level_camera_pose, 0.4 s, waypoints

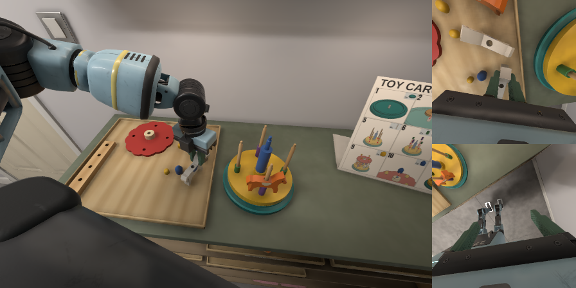R 304 127 6, 0 100 0, 92 0 -39, 110. L -57 418 340, 0 100 0, 85 0 -52, 20. Base. Head 23 46. Camera 491, 0 72 70, 100 0 0
R576532252500600500592500461110 L486604335500600500585500448020 B500500500 E500500

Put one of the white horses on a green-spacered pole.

L488580335500600500586500449009
